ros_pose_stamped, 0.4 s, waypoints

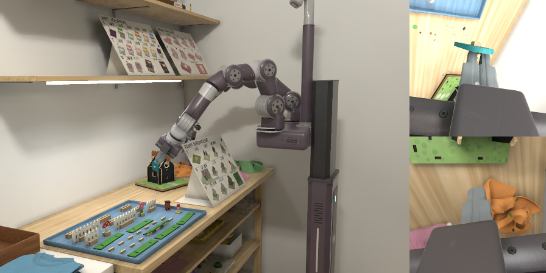R 592 28 169, 29 5 -96, 96 -5 28, 0. L 456 498 199, 63 0 -78, 77 18 62, 4. Base. Camera -447 1951 550, 42 -90 -14, -91 -42 -1
right_pose: {position: {x: 0.5919, y: 0.0285, z: 0.1685}, orientation: {x: 0.713, y: 0.685, z: 0.123, w: 0.081}}
right_gripper: {position: 0.0000}
left_pose: {position: {x: 0.4564, y: 0.4975, z: 0.1991}, orientation: {x: 0.605, y: 0.724, z: 0.212, w: 0.255}}
left_gripper: {position: 0.0037}
base: {forward: 0.0000, left: 0.0000, turn_left: 0.000}

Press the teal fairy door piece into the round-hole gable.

right_pose: {position: {x: 0.6359, y: 0.0787, z: 0.1444}, orientation: {x: 0.631, y: 0.757, z: 0.131, w: 0.107}}
left_pose: {position: {x: 0.4736, y: 0.4734, z: 0.2088}, orientation: {x: 0.723, y: 0.621, z: 0.197, w: 0.232}}
left_gripper: {position: 0.0000}
base: {forward: 0.0000, left: 0.0001, turn_left: 0.000}
